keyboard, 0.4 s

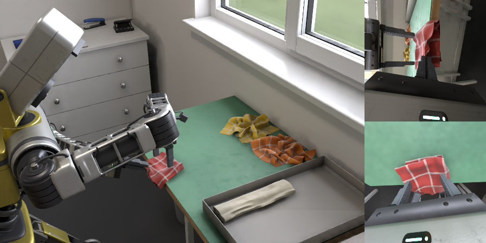R -107 833 1190, 1 100 -2, 60 -2 -80, 73. L -173 861 1189, 95 31 5, -31 95 -1, 3. Base. Camera 875, -3 50 86, 100 5 0

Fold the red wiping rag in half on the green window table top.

R> a4 f18 s5 i1 e1 j1 x5
